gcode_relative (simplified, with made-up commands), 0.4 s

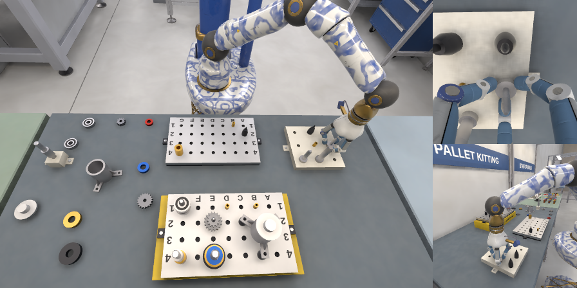R 429 424 897, 0 -1 -100, 51 86 -1, 25, tips 0 -20 147, 20 11 147, -17 10 147. Base. Camera 820 -50 1525, -53 6 -85, 3 100 5

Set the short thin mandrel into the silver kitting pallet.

G91 G1 X-0.4 Y0.9 Z9.6 A0.0 B0.0 C0.0 S6.5
M100 (thumb) 0.0 14.6 -8.3
M100 (index) -19.5 -11.5 -12.2
M100 (middle) 18.7 -10.8 -12.8
